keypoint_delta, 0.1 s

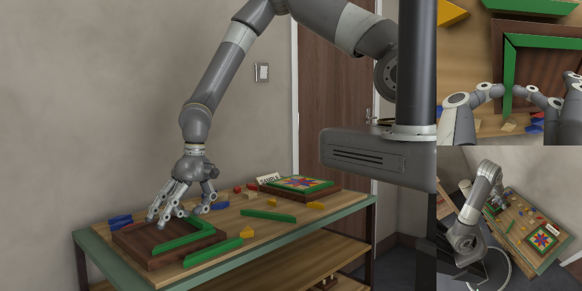R -92 318 864, -11 99 -4, -78 -11 -62, 12, tips 0 -20 158, 30 110 168, 0 15 160, -30 110 168. Base. Camera 1182, -1 14 99, 100 5 0

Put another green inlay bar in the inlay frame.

R500504499491499493510502508t500502499i500500500m500497498r500501500 B500500500
